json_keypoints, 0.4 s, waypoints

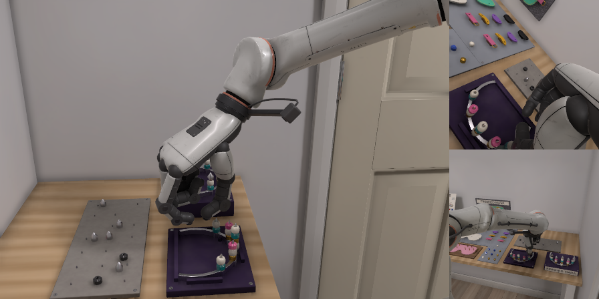R 527 -292 48, -1 0 -100, 99 10 -1, 2, tips 24 49 155, 25 85 157, 9 60 103, -14 57 93, -30 57 83. Base. Camera 737 351 440, -35 -87 -36, -93 37 1
{"arm": {"points": [527.7, -292.1, 168.1, 515.9, -293.2, 48.2, 537.7, -291.0, 48.0], "thumb": [24.3, 49.2, 154.9], "index": [25.2, 84.7, 156.6], "middle": [9.2, 60.1, 102.9], "ring": [-14.1, 57.0, 92.8], "little": [-30.4, 56.5, 82.6]}, "base": [0.0, 0.0, 0.000]}

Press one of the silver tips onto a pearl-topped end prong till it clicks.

{"arm": {"points": [567.5, -282.2, 165.9, 556.8, -280.9, 45.8, 578.3, -285.3, 45.9], "thumb": [24.2, 49.1, 154.5], "index": [25.0, 84.2, 157.2], "middle": [9.2, 61.1, 104.9], "ring": [-14.4, 57.3, 93.7], "little": [-30.4, 56.0, 84.0]}, "base": [0.2, 0.0, 0.000]}
